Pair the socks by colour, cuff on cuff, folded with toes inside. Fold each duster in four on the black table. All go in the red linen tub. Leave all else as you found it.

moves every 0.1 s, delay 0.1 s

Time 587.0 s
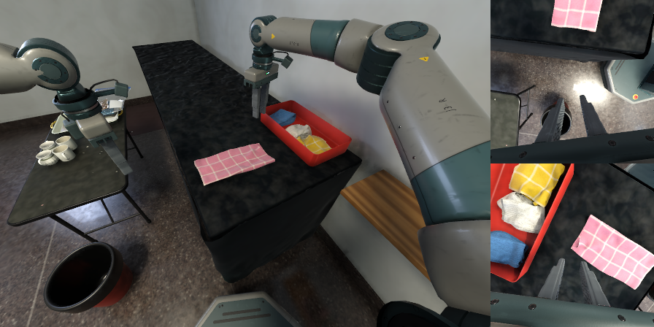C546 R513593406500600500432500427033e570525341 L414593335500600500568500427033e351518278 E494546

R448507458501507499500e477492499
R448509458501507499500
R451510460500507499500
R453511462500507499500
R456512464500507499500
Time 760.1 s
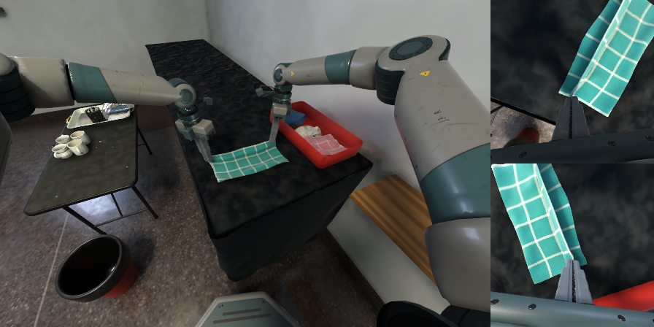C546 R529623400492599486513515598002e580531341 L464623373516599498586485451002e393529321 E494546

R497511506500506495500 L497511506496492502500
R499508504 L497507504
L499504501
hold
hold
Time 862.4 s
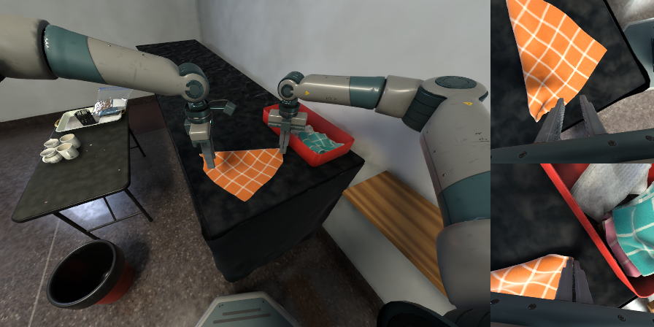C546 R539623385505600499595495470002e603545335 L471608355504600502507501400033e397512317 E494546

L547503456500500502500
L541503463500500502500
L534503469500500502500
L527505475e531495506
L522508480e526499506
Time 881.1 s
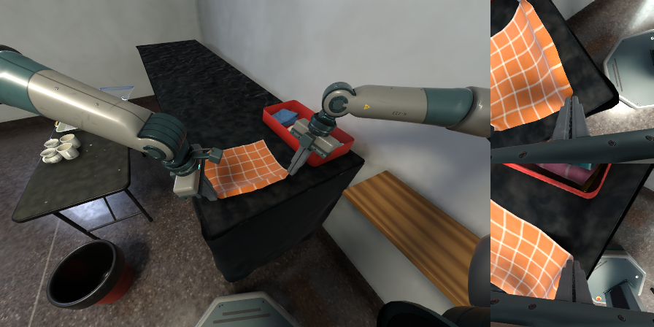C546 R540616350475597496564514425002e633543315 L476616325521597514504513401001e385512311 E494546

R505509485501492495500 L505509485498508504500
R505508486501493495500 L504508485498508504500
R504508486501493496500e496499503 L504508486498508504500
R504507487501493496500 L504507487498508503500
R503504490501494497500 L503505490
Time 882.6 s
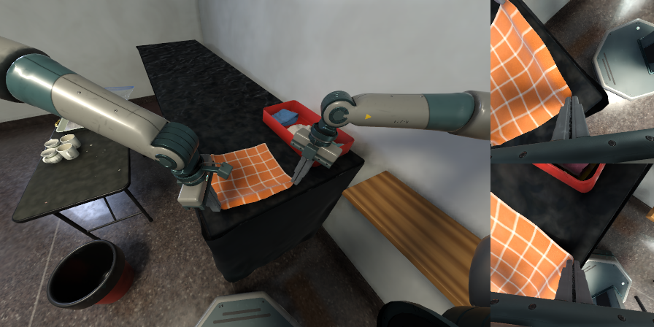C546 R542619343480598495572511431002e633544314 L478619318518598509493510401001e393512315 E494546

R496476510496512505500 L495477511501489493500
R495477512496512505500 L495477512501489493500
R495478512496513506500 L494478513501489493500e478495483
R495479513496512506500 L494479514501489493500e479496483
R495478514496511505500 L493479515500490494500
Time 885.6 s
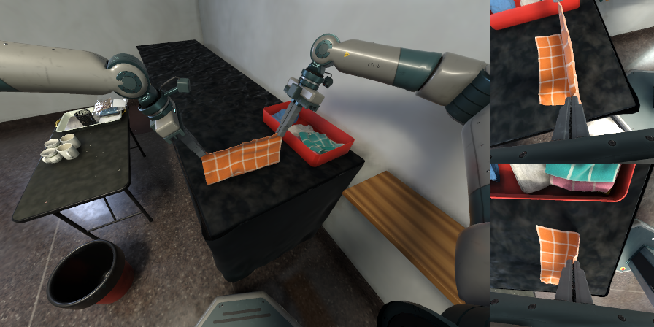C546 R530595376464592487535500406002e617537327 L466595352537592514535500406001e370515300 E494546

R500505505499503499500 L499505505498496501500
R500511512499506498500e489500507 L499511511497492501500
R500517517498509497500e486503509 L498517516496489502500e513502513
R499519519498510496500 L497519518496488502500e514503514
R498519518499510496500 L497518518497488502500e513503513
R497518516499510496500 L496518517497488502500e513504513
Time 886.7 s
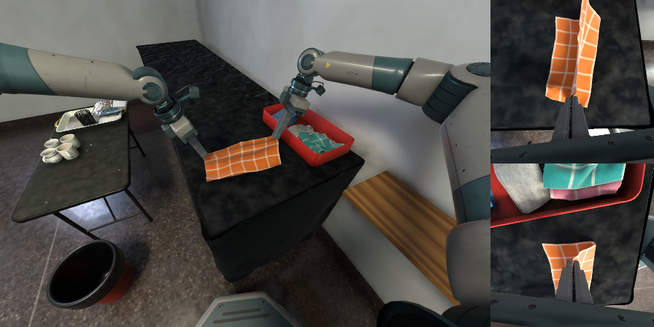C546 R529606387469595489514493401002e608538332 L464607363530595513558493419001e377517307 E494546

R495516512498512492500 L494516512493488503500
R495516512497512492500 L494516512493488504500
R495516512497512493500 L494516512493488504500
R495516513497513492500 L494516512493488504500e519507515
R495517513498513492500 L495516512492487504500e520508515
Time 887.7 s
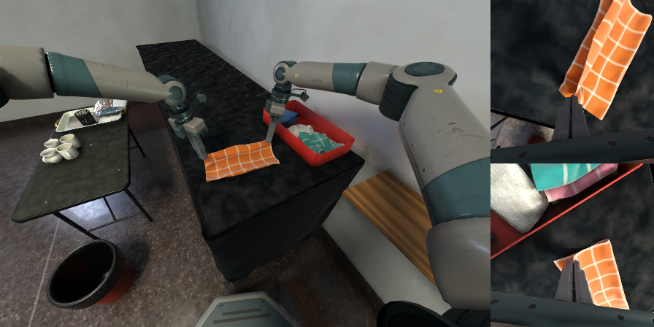C546 R524620397486598488478485403002e588541340 L460620373518598501582485445001e390522317 E494546

R496513508498510494500 L496513509495490503500
R497512507499509495500 L496513507496491503500
R498511506499508496500 L497512505496492502500
R498508504 L498508503
R499504502500503498500
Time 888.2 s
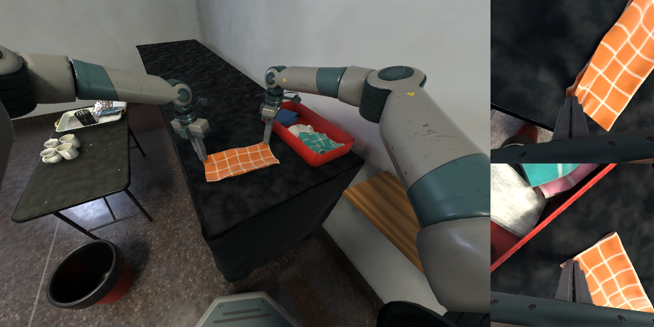C546 R523625401492599487465485408002e579543343 L458625377514599496589485457001e395527321 E494546

R500501500
hold
hold
hold
R501500500503500498510 L499499500501500502510
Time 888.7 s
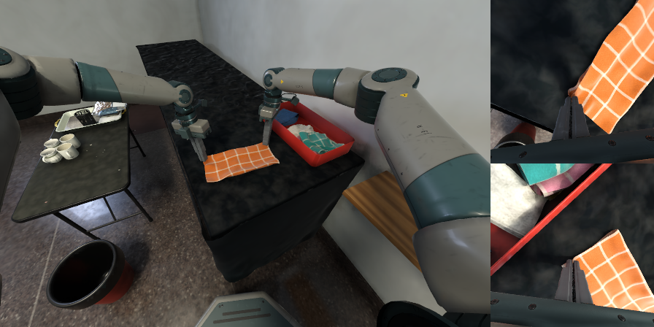C546 R523627402494599487461485409002e577544343 L458627377514599494590485460001e396528322 E494546

R501500502506500497514 L497500501502500504514
R502500503509500496500 L496500501502500505500
R502500504510500496508 L495500501502500505508
R503500505510500496500 L494500502502500506500
R503501506509500496500 L493500502503500506500
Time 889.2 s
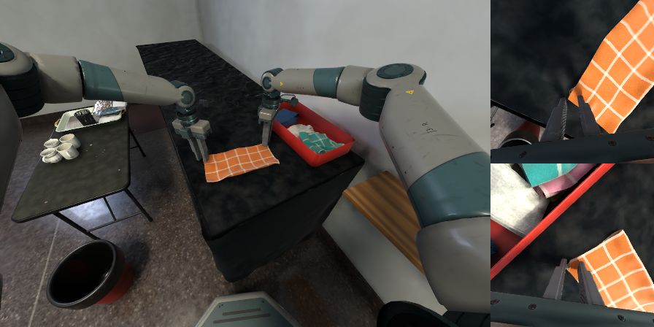C546 R523627403498600495461495408024e579542343 L457627378509599496591490460023e398527322 E494546

R503500507507500497500 L492500503e502504502
R504500508 L491500503e496510501
R505499510 L488500504
R506500512 L486500505
R506500513 L485500506
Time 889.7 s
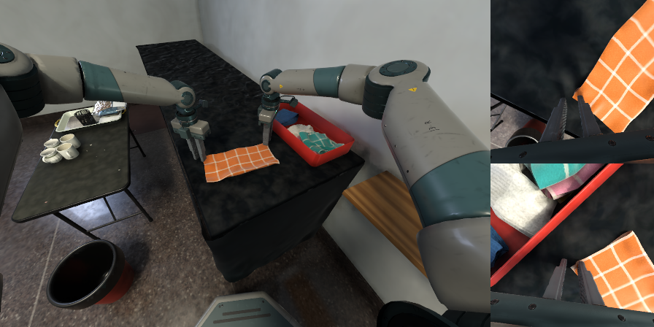C546 R525628406501600503461503408024e580540342 L454628379505600498591495460023e397527322 E494546

R506500513 L486500505
R505499511 L488500504
R504498509 L491498503
R503490505 L494492502
R501481502 L497483500
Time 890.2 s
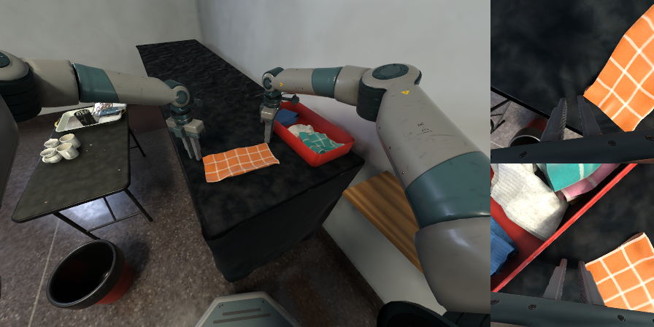C546 R527628411501600502461503408024e577542343 L449628382505600498591495460023e395529321 E494546

R501467500e497483498 L499470499
R500458499 L500461499
R500456499 L500457499e502480495
R500461499500501500503 L500458499e503480495
R499473498500504500500 L499464497500502500500
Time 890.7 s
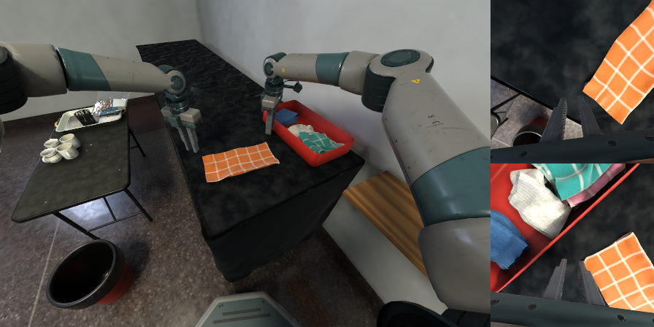C546 R527617412501600503461503408024e577536342 L448618382505600498591495460023e394524319 E494546

R498483497500508500500 L498471496500505501503
R495490495500511500500 L495476492500507501500
R492494492500512500505 L492478489500508501500
R488495489500513500500 L489480484500508501500
R485496487501513500500 L486480480500509501500
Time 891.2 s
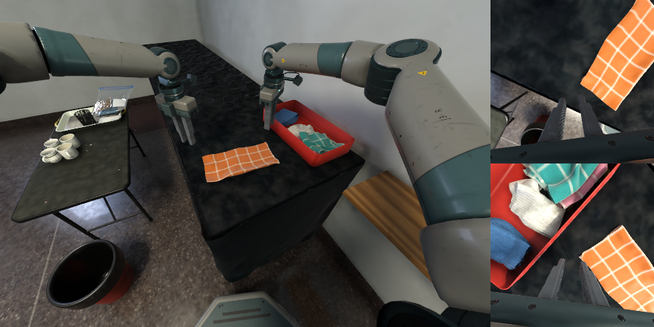C546 R525609410502600503451503413032e577531341 L446605380504600498588496453026e392517316 E494546

R481496484501513500500 L483481476501509501500
R478496482501513499505 L480482472501509501503e477488481
R475496479500513499500 L477483468501509501500e473488477
R472497477500514500500 L475484464500508501504e471489474
R468497475500514500500 L472485461500508501500e468492471
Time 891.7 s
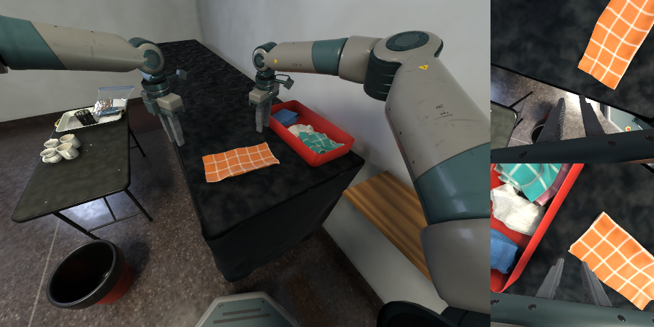C546 R518608405503600503437504422037e575529341 L440599372502600499583498444029e384512309 E494546

R465497473500514500505 L470487458500508501500e466493468
R462497471500513500500 L468488455500509501500
R460497468500513500500 L466489452500509501500
R457498466500513500500 L464491448500509501500
R456498464500513500505 L462492446500508501503
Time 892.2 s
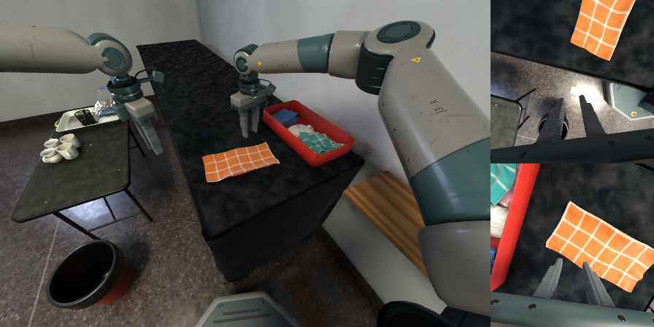C546 R503608394504600503423505436042e569525341 L427594354501600500575499434030e369509296 E494546

R452498463500513500500e467491499 L460494443499508501500e458508450
R450498461500513500500 L461496445499508501500e461510450
R448498459500513500500 L472497458
R446499457500513500505 L484499475
R444499456500513500500
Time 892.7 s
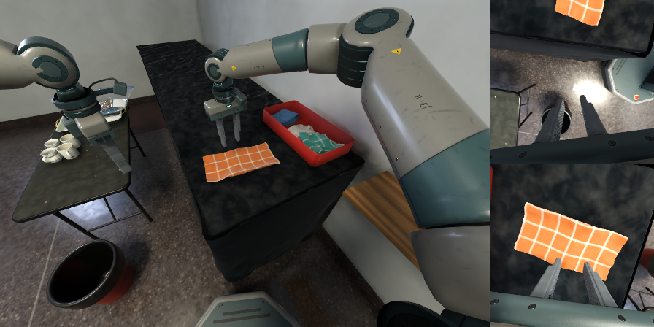C546 R484607380505600502413505451052e557521341 L413592335501600501568500427033e353512277 E494546

R445500457500513501500
R459499467
L501498499500501500500
R491499491500502500500 L501498499
hold
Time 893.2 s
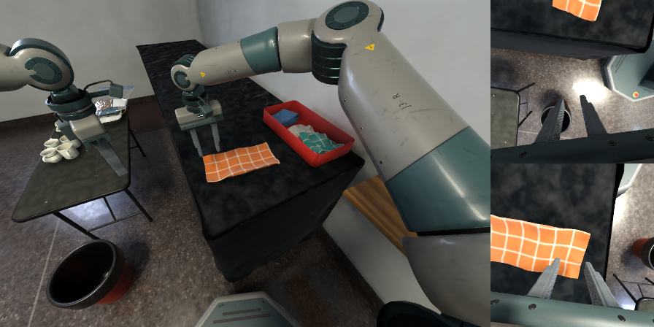C546 R468607367505600502407505463052e543519339 L412593334500600500567500426033e352513275 E494546

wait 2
R501499499
hold
R502499499
R503499499 L502499499
hold
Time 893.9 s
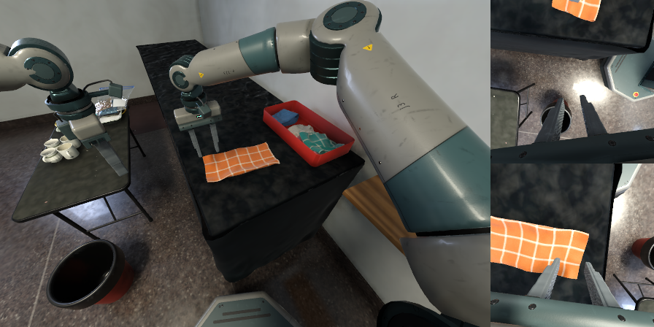C546 R467607367505600502407505463052e542519339 L412593334500600500567500426033e352513275 E494546

hold
hold
hold
R499509498500501500500
R498520498500502500500
R496528497
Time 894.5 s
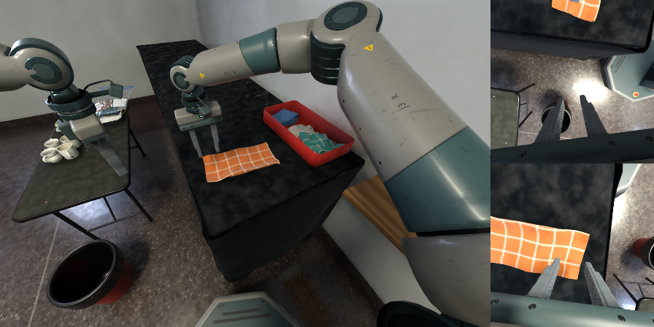C546 R467608367505600502407505464052e542519339 L412593334500600500567500426033e352513275 E494546

R496530497500502501500 L501499499
R496528496500502501500
R497527496500503501500
R498524497
R498523498501503500500
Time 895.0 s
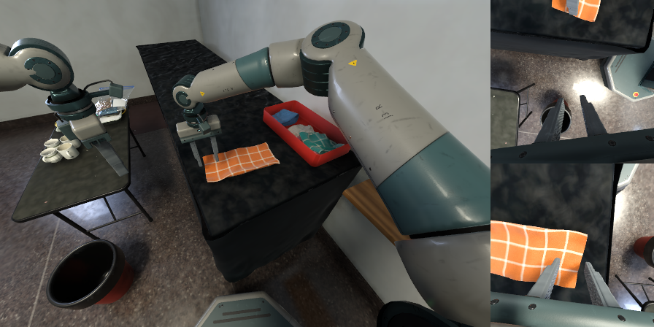C546 R465620366505600501406505466052e540525340 L412593334500600500567500426033e352513275 E494546

R499519498
R499517498500503500500
R500515498e495510501
R500513499500501501500e496508501
R501510500
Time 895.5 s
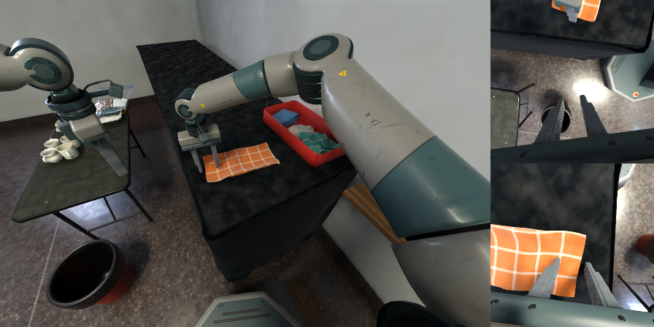C546 R465628366505600501405505470052e538530341 L412593334500600500567500426033e352513275 E494546

R501507500
R501504499
hold
hold
R501502499500500499495
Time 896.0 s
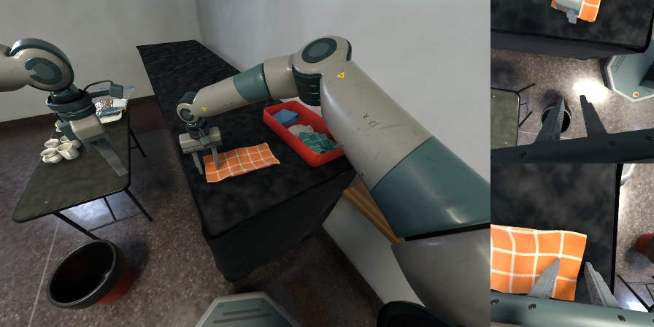C546 R465630366504600501405504469052e538531341 L412593334500600500567500426033e352513275 E494546

hold
hold
hold
R502502500500500500495
R503502500
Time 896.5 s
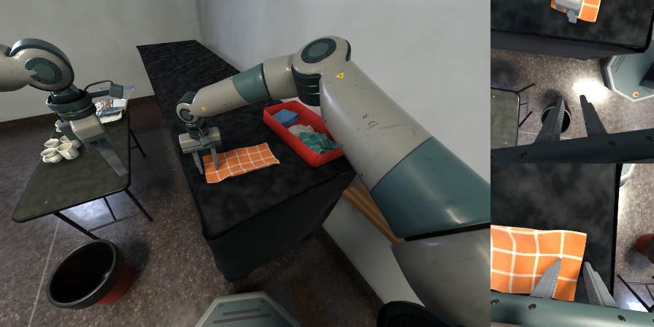C546 R464630366504600501405504469043e538531341 L412593334500600500567500426033e352513275 E494546

R505502500500500500494
R506502501
R506502501500500499493
R506502501
R505502500500500500495
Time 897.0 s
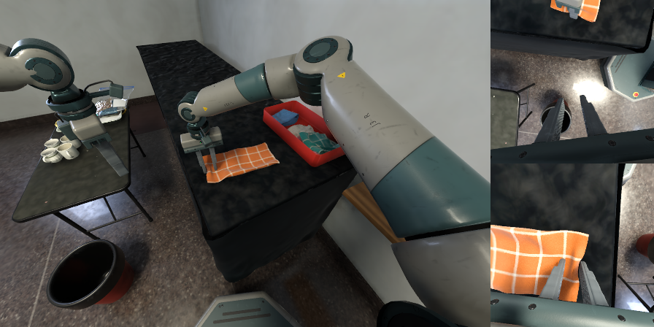C546 R466630366504600501405504469030e539531342 L412593334500600500567500426033e352513275 E494546

R507502501
R507502501500500500494
R508502501
R507502501500500500495
R508502501
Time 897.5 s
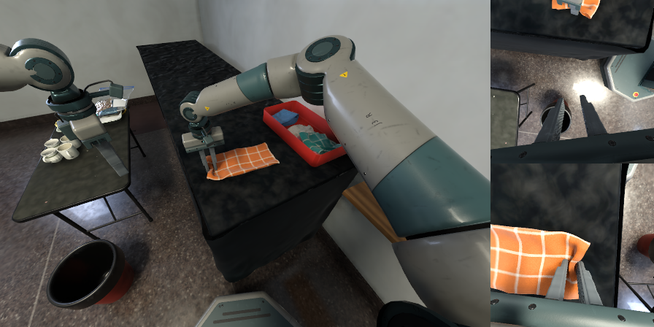C546 R467630367505600501405505469015e540531342 L412593334500600500567500426033e352513275 E494546

R508502501500500500494
R508502501
R507503501500500500494
R507503501
hold
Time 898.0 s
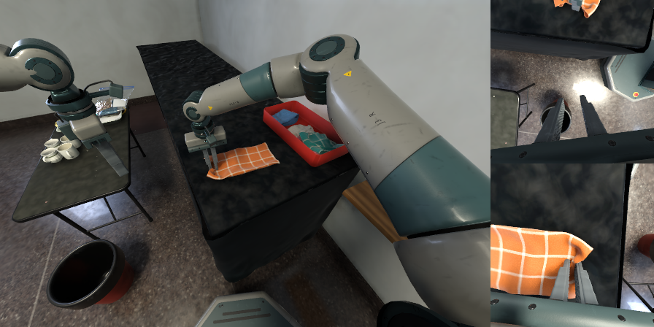C546 R469630367504600502405504469011e542530342 L412593334500600500567500426033e352513275 E494546

R506503500500500500494
R505503500500500499494
R505503500
hold
hold
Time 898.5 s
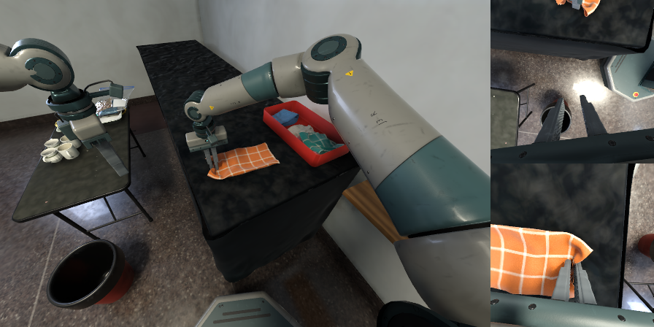C546 R470629368504600502405504469008e543530342 L412593334500600500567500426033e352513275 E494546

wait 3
R504501499
R504500499
R504499500
R503499500
R502498499
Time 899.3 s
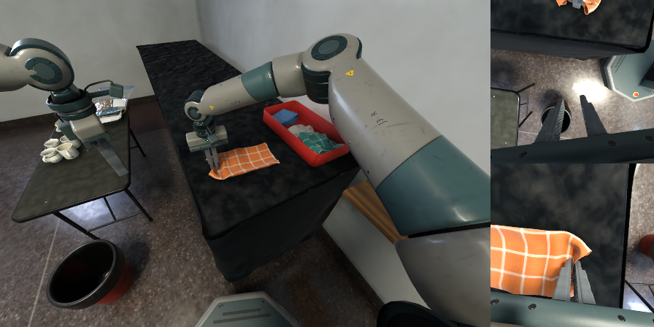C546 R470629367504600502405505469006e543530342 L412593334500600500567500426033e352513275 E494546

R502497499
R502490499500500501500
R504482500500500501490
R506475501500500502500
R508473502499500502500
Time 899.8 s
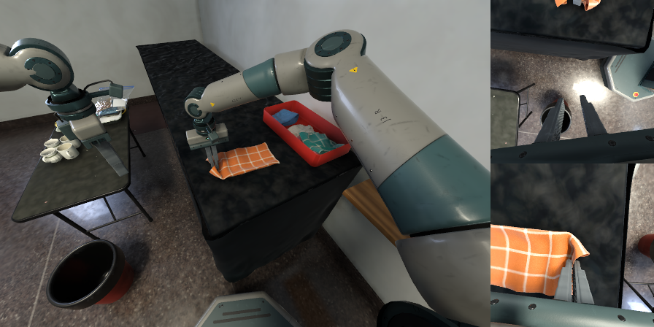C546 R471626368504600502405504469004e544529342 L412593334500600500567500426033e352513275 E494546

R510472503
R513472504499500502500
R516474505
R519475506
R521476507499500501500
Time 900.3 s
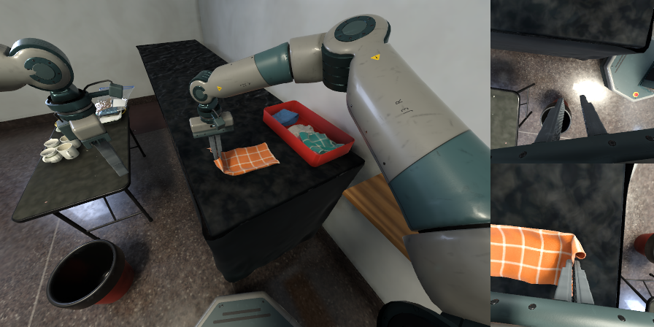C546 R475616369502600501405502469004e550523341 L412593334500600500567500426033e352513275 E494546

R524478508499500502500
R526480509
R526483509
R520487507500499501500
hold
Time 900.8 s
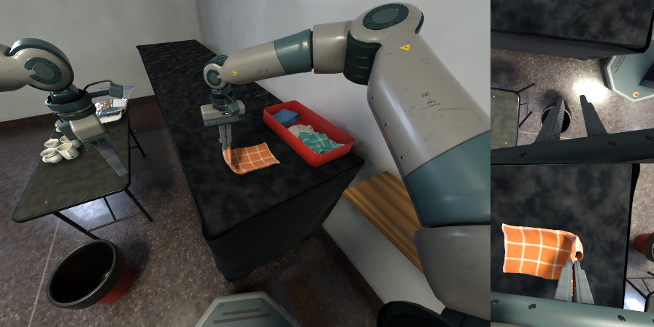C546 R483609372500600500405500469004e559520340 L412593334500600500567500426033e352513275 E494546

hold
R502499499500500500500
R501499499
hold
R503499500
R510496503500500501500
R519493506
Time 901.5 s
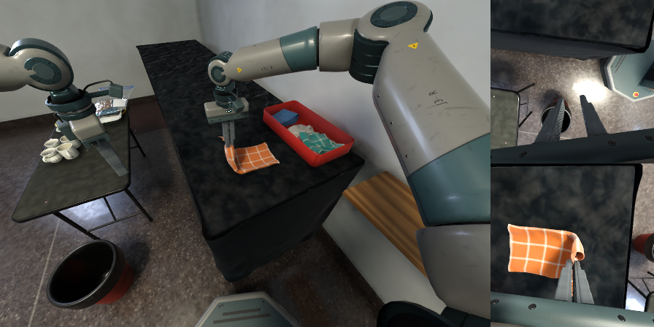C546 R486607373499600500405499469004e562519340 L412593334500600500567500426033e352513275 E494546

R526492509500500502500
R531493511
R532495511499500502500e524501498
R532498512
R531500512
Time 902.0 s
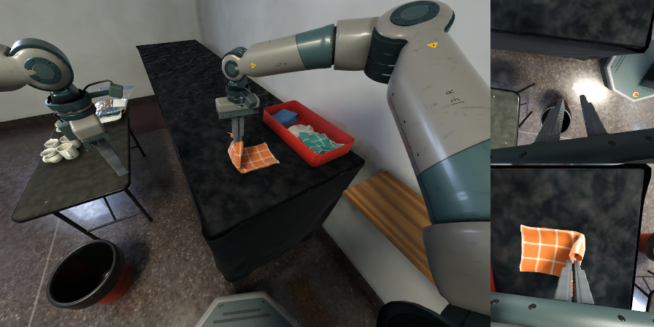C546 R494605377497600499405497469004e570519339 L412593334500600500567500426033e352513275 E494546

R531503512500499501500
R531506511500499502500
R530509510
R529512510499500502500
R527514509
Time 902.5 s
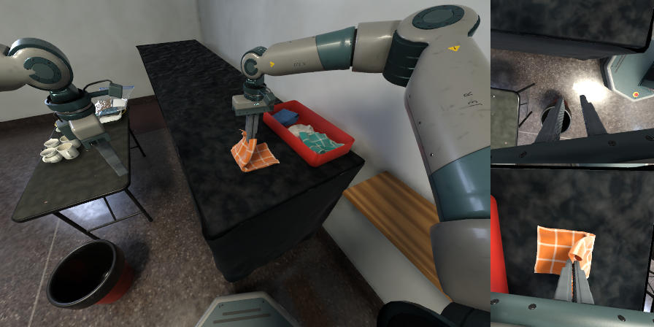C546 R506607382495600499405495468004e580520338 L412592334500600500567500426033e352513274 E494546

R524516509499500502500
R522518508
R520520506
R518522505500500502500
R515523505
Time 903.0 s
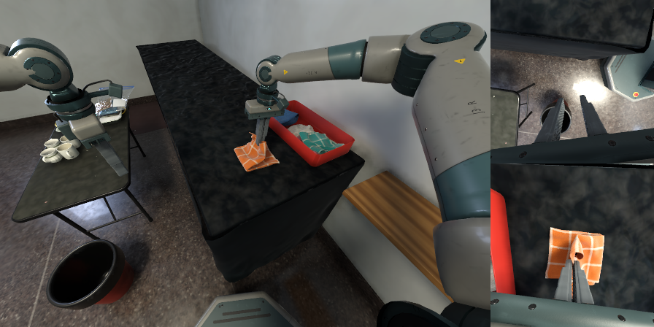C546 R514612385494600497405493468004e587526338 L412592334500600500567500426033e352513274 E494546

R512524504500500502500
R509526502
R506525501500500502500
R504519500
hold
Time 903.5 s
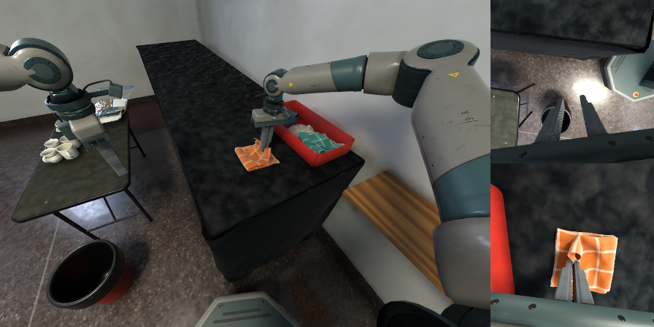C546 R519623387491600497406491468004e590532338 L412592334500600500567500426033e352513274 E494546

hold
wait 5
R500500499
hold
hold
R500499499498500505500
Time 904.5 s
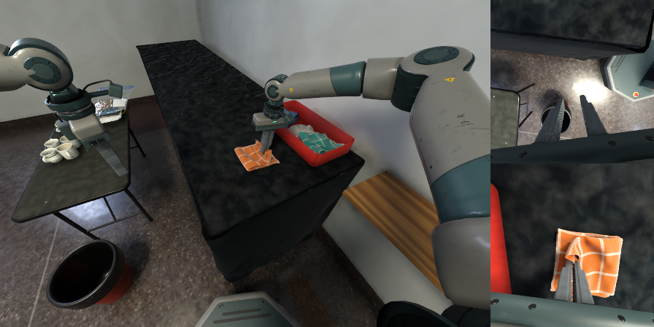C546 R520626387491600497406490468004e591534339 L412592334500600500567500426033e352513274 E494546

R500499499496499511500
R501499500495500515500
R502499500495500517510
R504499501496500512500
R506499501498500506514
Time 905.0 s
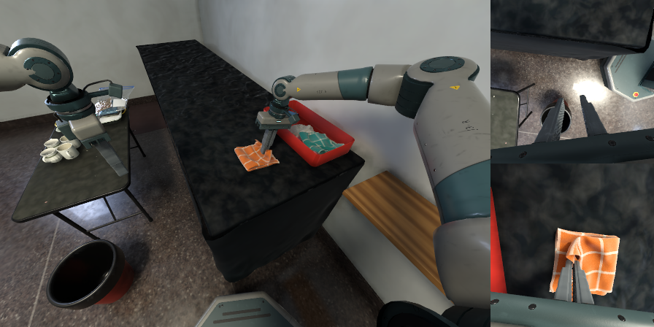C546 R520626387479597493408477469013e596538337 L412592334500600500567500426033e351513274 E494546

R507498502500500501500
R509499502501500498513e499497500
R509499502501500497500e496494501
R508499501501500496500e494495502
R507500501502500493500e490493503
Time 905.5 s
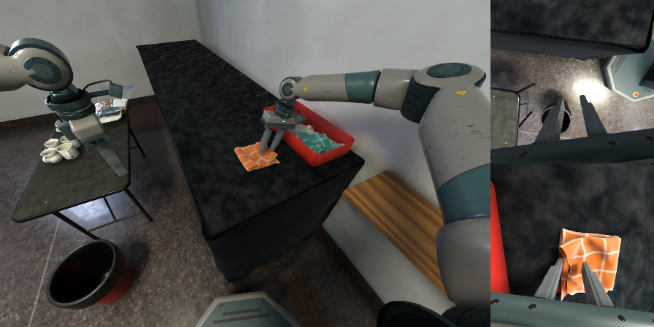C546 R522626388475596492409473469040e599540336 L412592334500600500567500426033e351513274 E494546

R507501501504500489500
R506502502506500485500
R506502502506500484500
R507502502505500486500
R509500502504500490497
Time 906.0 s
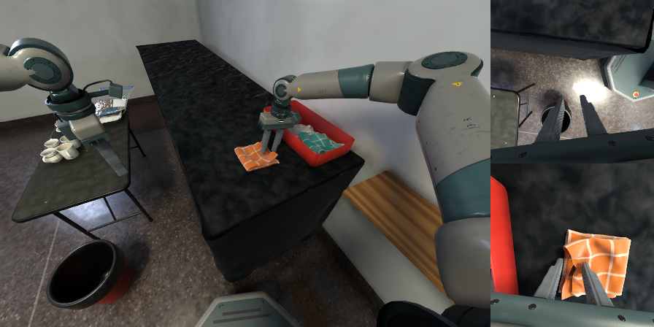C546 R525627389489599496406488468040e594535338 L412592334500600500567500426033e351513274 E494546

R511500502502500493500
R513500503502500495500
R514500504502500495500
R514500504502500496497
R513499503502500496500
